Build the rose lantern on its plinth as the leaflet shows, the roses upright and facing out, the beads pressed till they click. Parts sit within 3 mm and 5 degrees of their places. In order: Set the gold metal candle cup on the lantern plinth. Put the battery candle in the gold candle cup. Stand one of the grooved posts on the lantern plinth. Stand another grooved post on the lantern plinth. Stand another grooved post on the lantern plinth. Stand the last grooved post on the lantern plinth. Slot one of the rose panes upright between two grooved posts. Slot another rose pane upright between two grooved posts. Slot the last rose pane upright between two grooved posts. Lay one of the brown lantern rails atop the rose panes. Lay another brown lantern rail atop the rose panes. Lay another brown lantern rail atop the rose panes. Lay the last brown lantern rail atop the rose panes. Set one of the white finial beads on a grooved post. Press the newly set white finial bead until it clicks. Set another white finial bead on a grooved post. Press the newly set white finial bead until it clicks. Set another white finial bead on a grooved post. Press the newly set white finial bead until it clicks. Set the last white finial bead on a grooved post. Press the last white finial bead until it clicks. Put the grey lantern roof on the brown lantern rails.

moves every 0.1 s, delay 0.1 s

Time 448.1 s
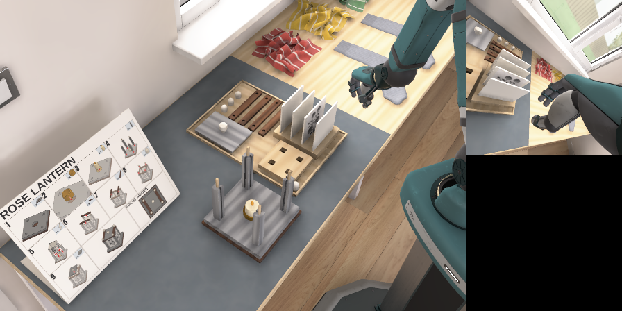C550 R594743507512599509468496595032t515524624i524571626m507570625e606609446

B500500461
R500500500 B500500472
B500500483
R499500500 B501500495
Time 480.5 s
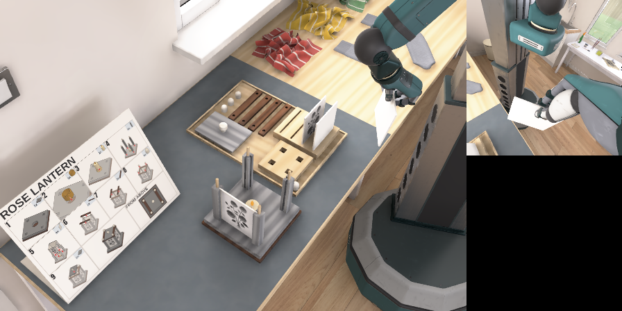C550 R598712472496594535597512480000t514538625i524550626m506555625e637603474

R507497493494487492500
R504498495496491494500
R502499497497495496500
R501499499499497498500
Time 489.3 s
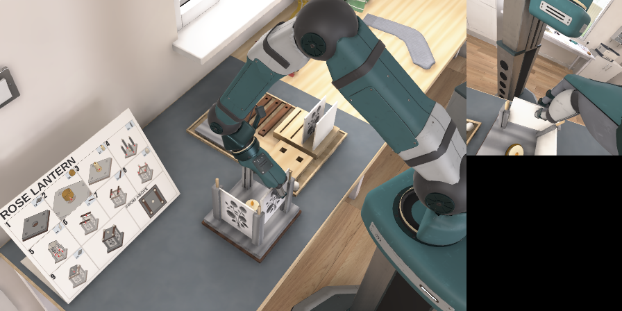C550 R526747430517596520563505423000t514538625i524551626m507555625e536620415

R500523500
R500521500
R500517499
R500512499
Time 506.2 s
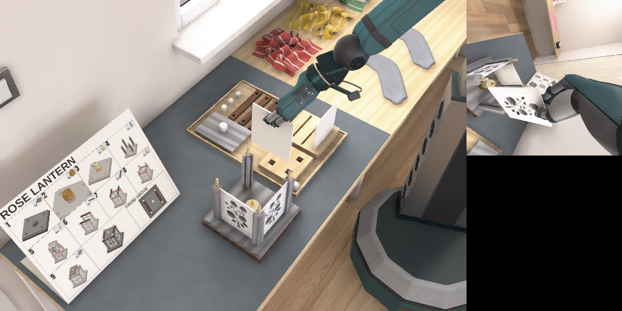C550 R524716455455582536437499422001t515539625i524555626m507555625e629614477

R499519491
R501514498
R501508499500500501500
R501504500
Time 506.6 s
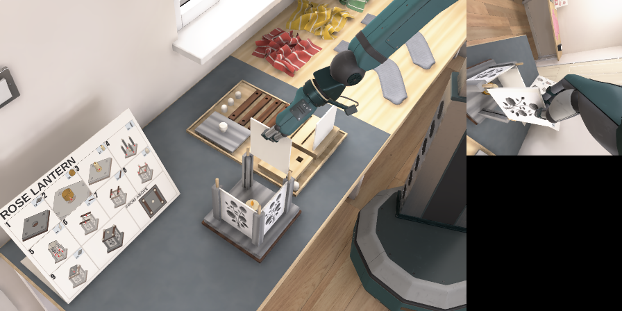C550 R523722453455582535438499422001t515539625i524555626m507555625e626617475

hold
hold
hold
R500500499500500501500
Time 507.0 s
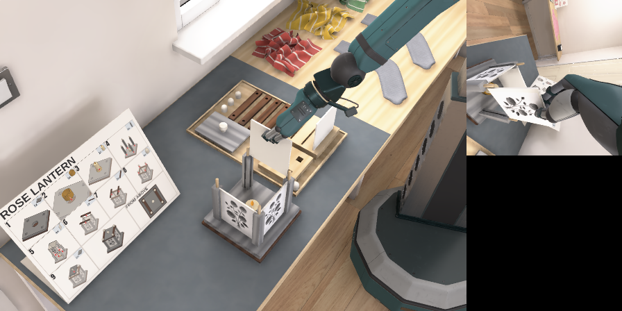C550 R524722453454582535438499422001t515539625i524555626m507555625e626617475

R500501499
R501503500500500501500
R501505500500500501500
R500505500
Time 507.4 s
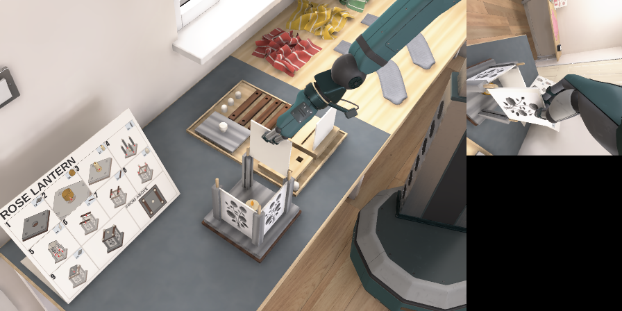C550 R524723453453581535438498422001t515539625i524555626m507555625e625618475

R500504500
R500503500
hold
hold
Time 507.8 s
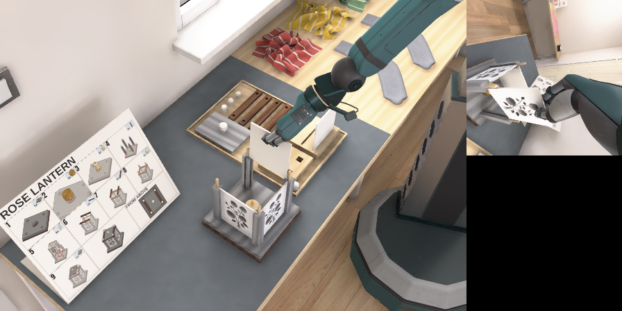C550 R524725453453581535438498422001t515539625i524555626m507555625e625619475

hold
R500503500
R500506500
R500510500
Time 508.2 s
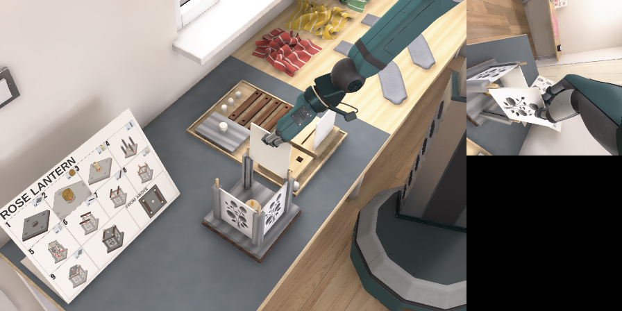C550 R524726453453581535438498422001t515539625i524555626m507555625e624620475

R500514500
R500518500
R501522500
R500524500
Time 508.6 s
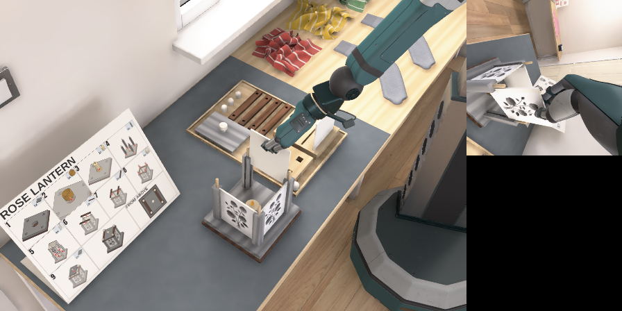C550 R523733453453581535438498422001t515539625i524555626m507555625e621624474

R501525500
R500525500
R500525500
R500525500
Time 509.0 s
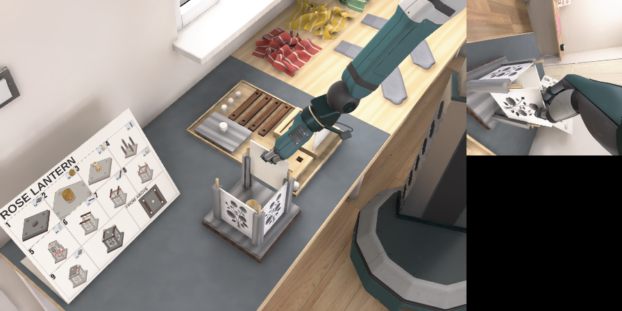C550 R523744453453581535438498422001t515539625i524555626m507555625e617631473

R501526500
R501524499
R500521499
R500517499
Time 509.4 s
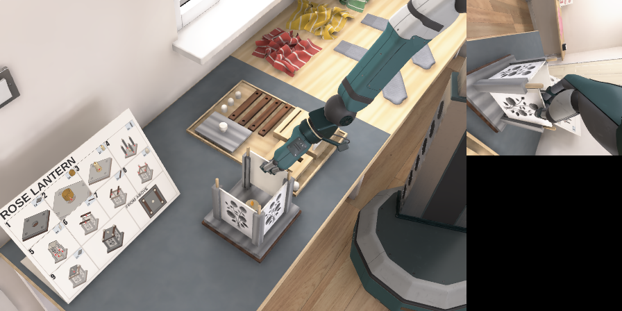C550 R523754453453581535438498422001t515539625i524555626m507555625e613638472

R500512500
R501508500
R501505500
hold
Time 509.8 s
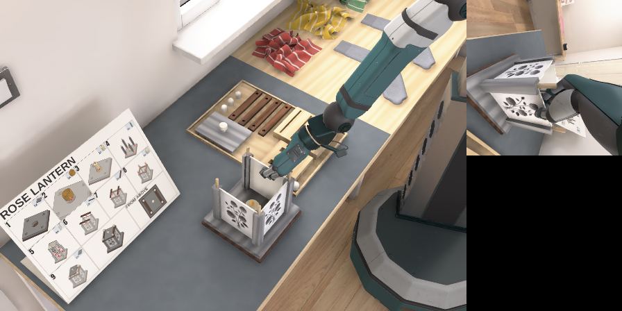C550 R524758453453581535438498422001t515539625i524555625m507555625e612641472

R500501500
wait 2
Rt501504499i500499500
Rt500501500m500499500
Rt500499500i500501500m500501500
Rt500497500i500503500m500503500
Rt500495500i500506500m500506500
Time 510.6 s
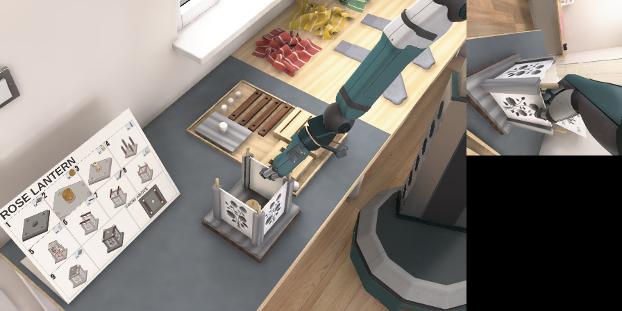C550 R523759453453581535438498422003t514538625i524555626m507556625e612641472

Rt501493500i500506500m500506500
Rt501496500i500504500m500503500
hold
hold
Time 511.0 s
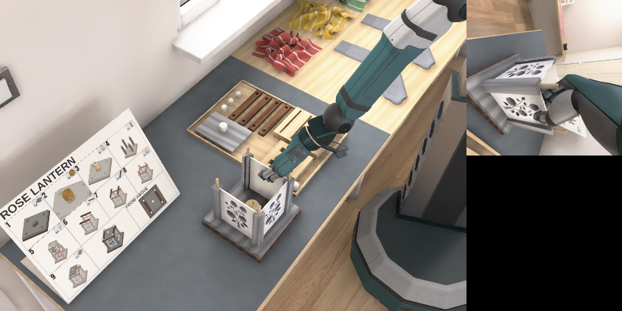C550 R524759453453581535438498422014t515532625i524561626m507562625e612641472

hold
hold
R500494500
R501486501t500499500i500501500m500501500
R504475505497503499500
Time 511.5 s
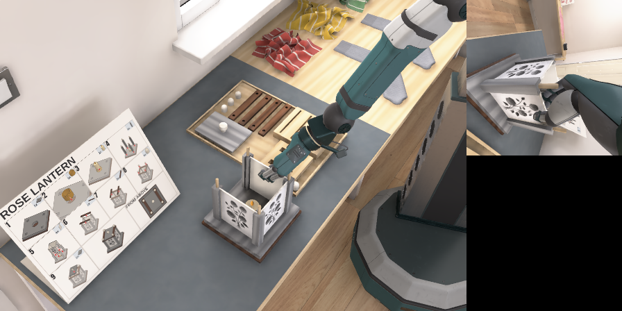C550 R523757453453581535438498422014t515532625i524562626m507561625e612639472

R508469510494507498500
R512474516492510497500
R515486521490512496500
R516495523489514495500
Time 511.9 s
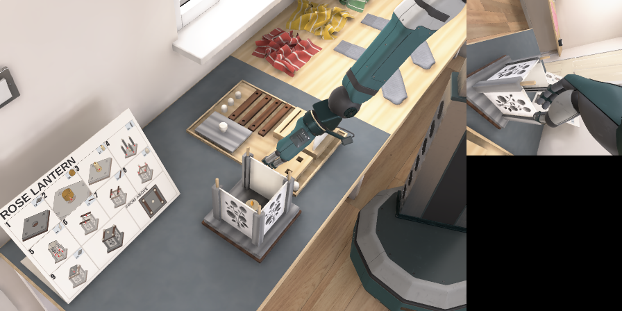C550 R528747458459585532430493429016t515532625i524562626m507562625e617629476

R515498524489515495500
R515499523489514496500
R516499523489514496500
R517499523489515496500
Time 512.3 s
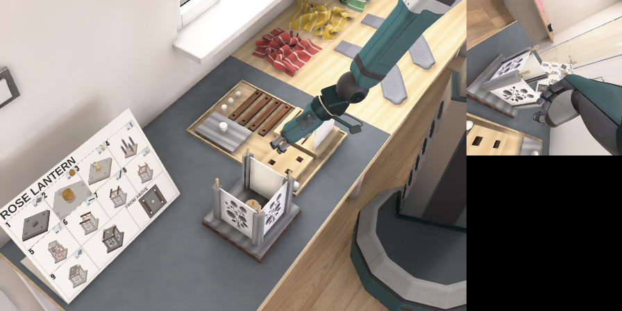C550 R535746467471592525416488447016t515531625i524563626m507562625e619625480

R516500524489515496500
R516500523490515497500
R516500523490515497500
R516499523490515497500
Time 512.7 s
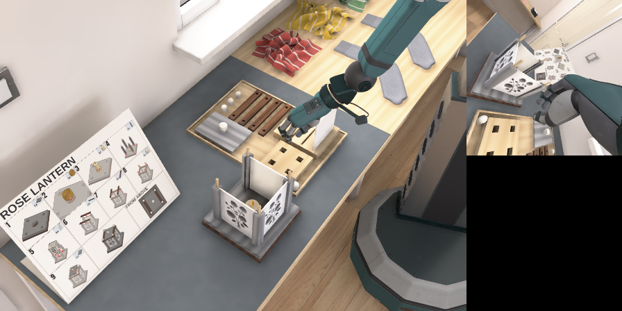C550 R542746476480597515406486468016t515531625i524563626m507562625e621621485

R516500523490515497500
R516500523490515498500
R516500523490515498500
R516500522490515498500
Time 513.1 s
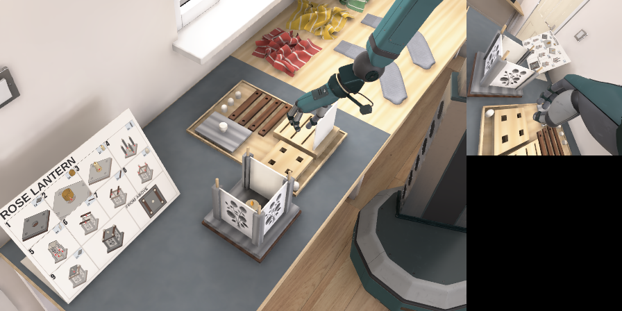C550 R549746485486599504401486492016t515531625i524563626m507562625e623618490

R516500522490515498500
R516500523490516498500
R516500523490516498500
R516500522491515499500
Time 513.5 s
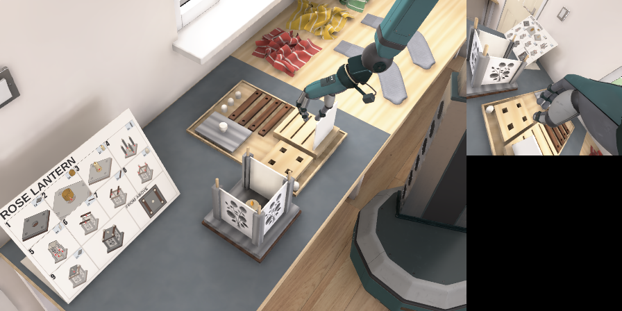C550 R555746493488599492402489516016t515531625i524563626m507562625e625616495

R516500522491515499500
R516500522491516499500
R516501522491516499500
R516503521491516499500
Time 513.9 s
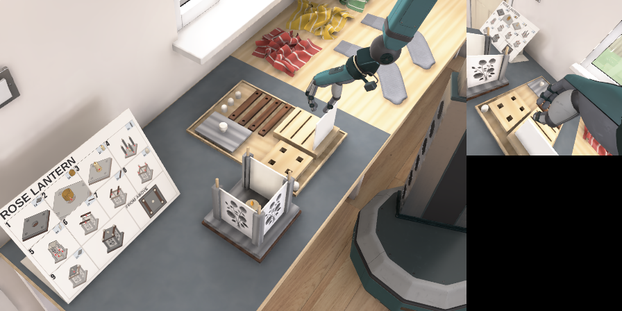C550 R562746501486597482408495539016t515531625i524563626m507562625e627614500

R516505520491515500500
R514511518493513500500
R511517515494511500500
R506519510496507500500
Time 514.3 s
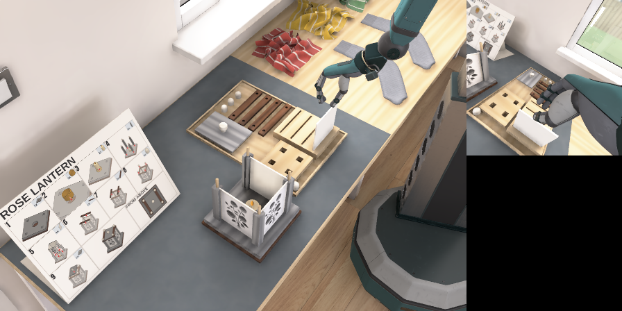C550 R568749509482595473418501557016t515531625i524563626m507562625e626617504

R503516504
R501509502
hold
R500500501
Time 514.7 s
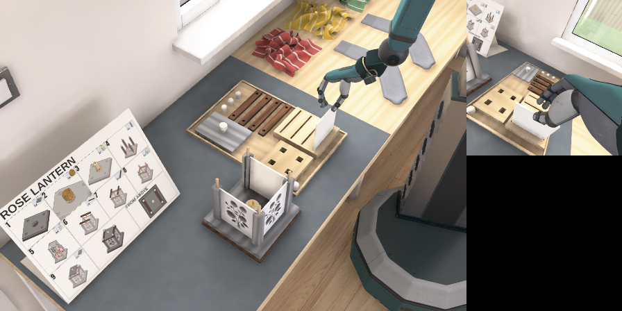C550 R569755510481594472421502561016t515531625i524563626m507562625e623620506

hold
hold
R500502500
R500506500
R500512500
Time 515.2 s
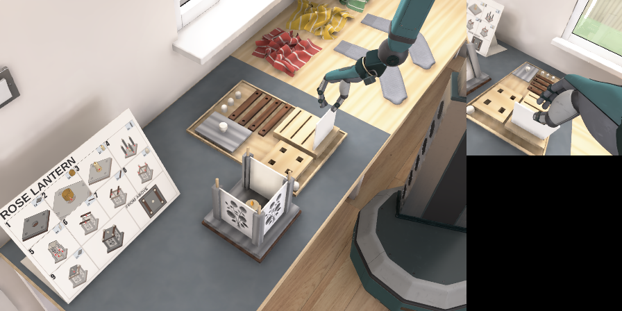C550 R569756510481594472421502561016t515531625i524563626m507562625e623621506

R500517500
R500517500
R500515500t500507500i500494500m500495500
R500511500
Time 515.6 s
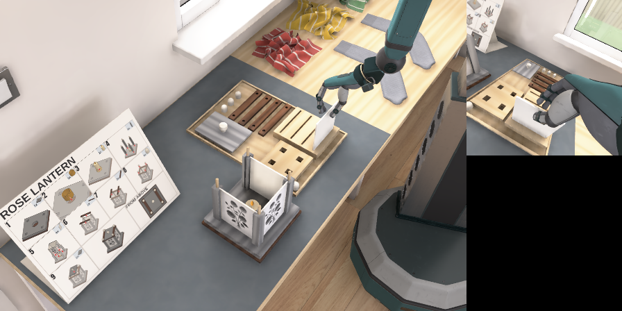C550 R569762510481594472420502561014t515533625i524561626m507561625e618627507

R500508500t500507500i500493500m500495500
Rt500506500i500493500m500494500
Rt500506500i500493500m500495500
Rt500502499i499498499m500494500
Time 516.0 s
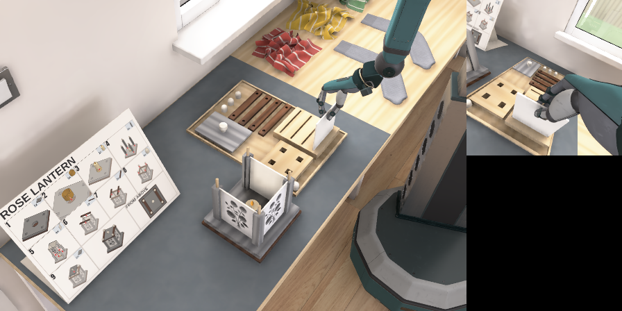C550 R569764510481594472420502561001t515539626i525554627m507555626e617629507

Rt500507497i498496498m499499498
Rt501513495i498495497m499497497
Rt502517494i498493497m499496497
Rt502515495
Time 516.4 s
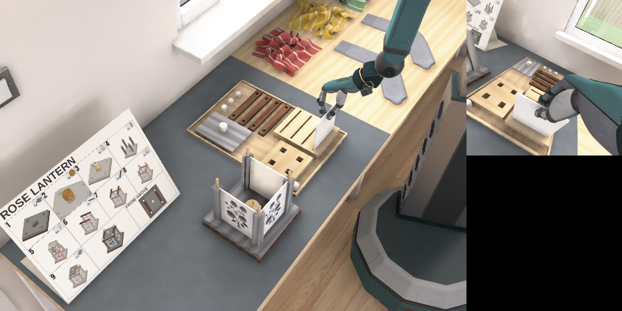C550 R569765510481594472420502561000t515540625i524554626m506555625e617629507

hold
hold
R500494500t501511496i499493498m500496498
R499487499t501509497i499494498m500497498
R495475494500498500500t501508498i499495499m500497499
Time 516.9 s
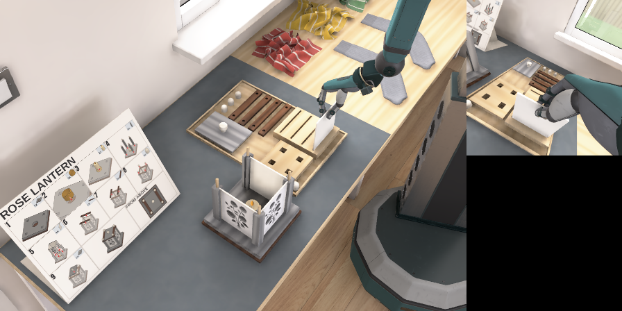C550 R568762510481594472420502561000t515540625i524554626m507555625e619627507

R491466488500497500500t501507498
R485460481500495500500m500498499
R481459476500494500500t501507498i499496499
R479459474500493500500t501506498
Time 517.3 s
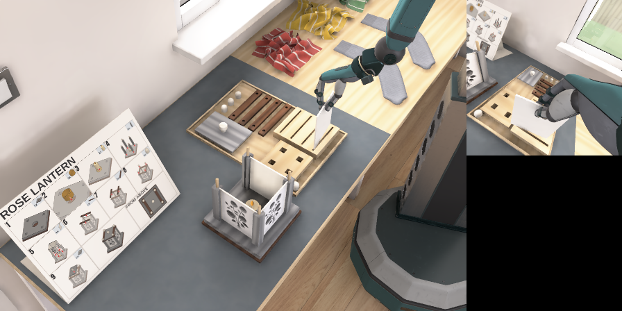C550 R563747503482594471417502555000t515540625i524554626m507556625e627615501

R478459473500493500500i499497499
R477459472500493501500
R478460471500493501500
R478460471500493501500
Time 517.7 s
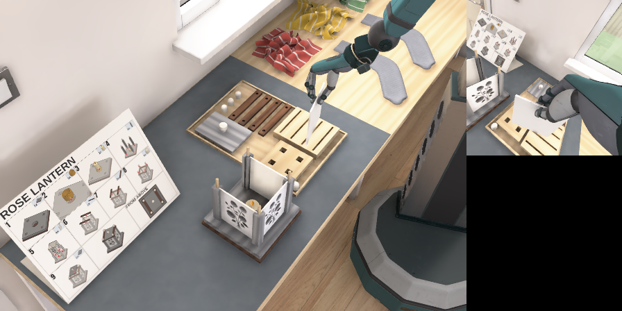C550 R554730492485594470412501547000t515539625i524554626m507556625e635606495

R478460472500494500500
R480463474500494500500
R482467477500495501500
R487476482500496501500
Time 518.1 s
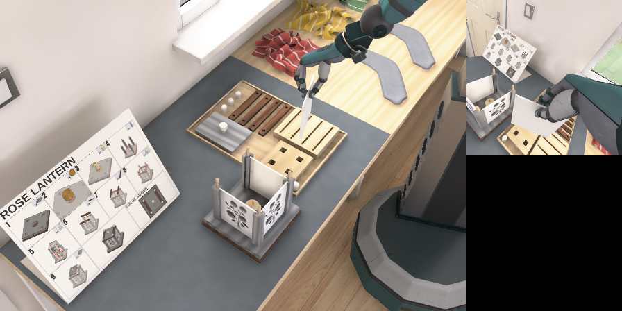C550 R546715482487594469408500539000t515539625i524554626m507556625e641602491

R492485488
R496493494
hold
hold
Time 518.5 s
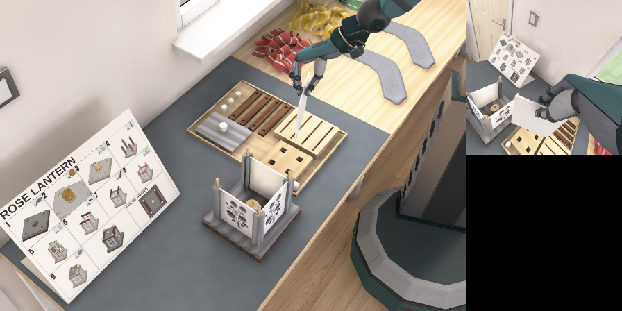C550 R544711479487594469407500538000t515539625i524554626m507556625e642602490

hold
B502500499
B510500495
B521500488
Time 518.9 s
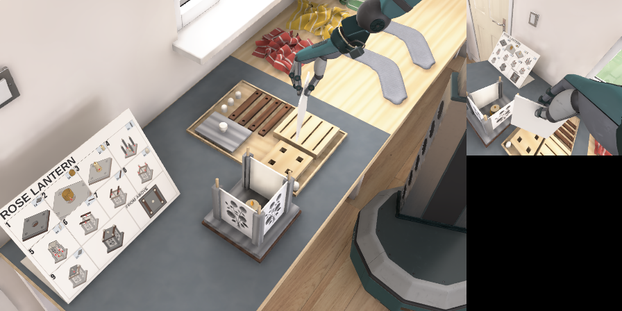C550 R543711479487594469408500538000t515539625i524554626m507556625e642602488

B532499482
B542499476
R500500500 B550499473
B558498469
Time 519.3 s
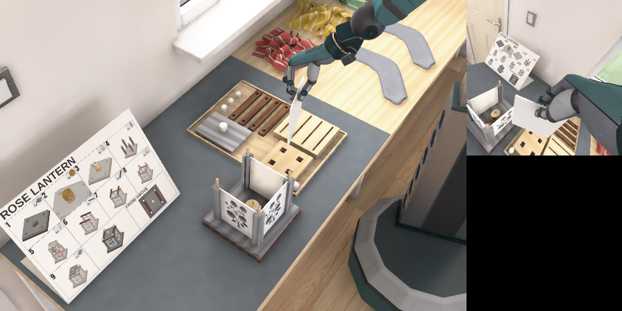C550 R537711472485594470410500544000t515539625i524554626m507556625e636602476

B564498464
R499500500 B568498463
B569498462
B570497461
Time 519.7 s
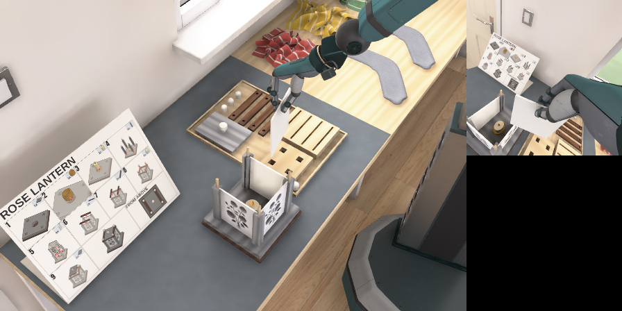C550 R526711463482594472416500553000t515539625i524554626m507556625e624602456

B568498462
B565498465
B559498467
B552498470
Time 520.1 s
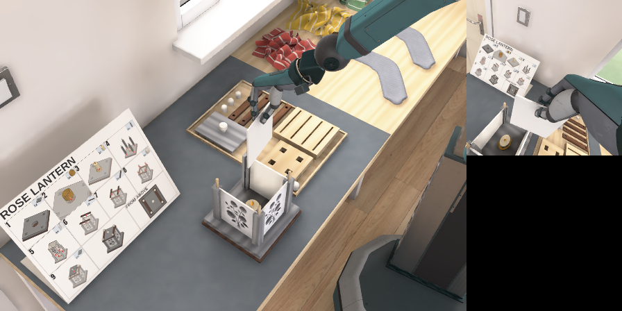C550 R513711455479594474422500562000t515539625i524554626m507556625e611602438

B544499477
B534499483
R501499499 B524500488
R501499500 B512500493
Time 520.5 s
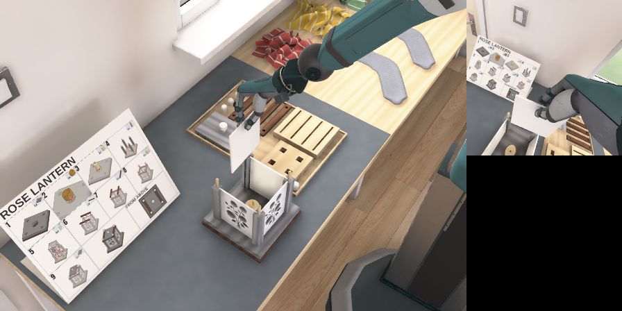C550 R506711450477594475425500567000t515539625i524554626m507555625e603601428

hold
hold
hold
hold
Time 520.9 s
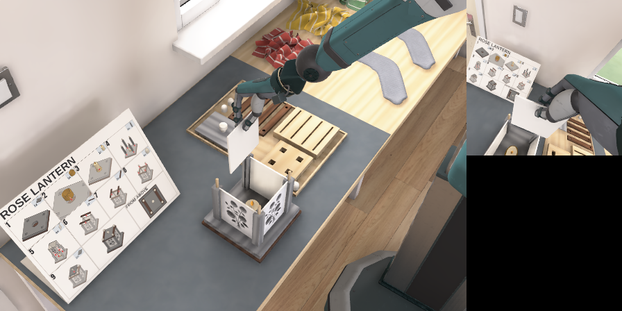C550 R506711451477594475426500567000t515539625i524554626m507556625e602601427

hold
hold
R500499500
R498495500
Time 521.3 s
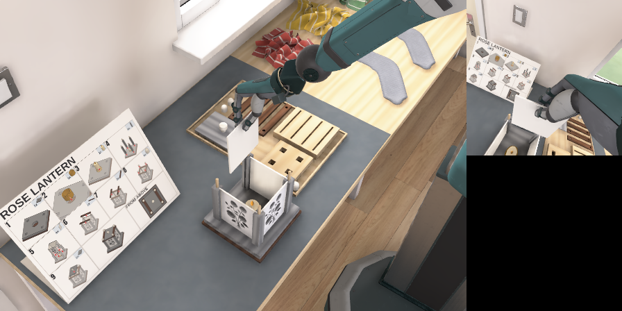C550 R506711451477594475426500567000t515539625i524554626m507556625e602601427

R496493501500500501500
R490499502500501502500
R484509503499501503500
R486520502
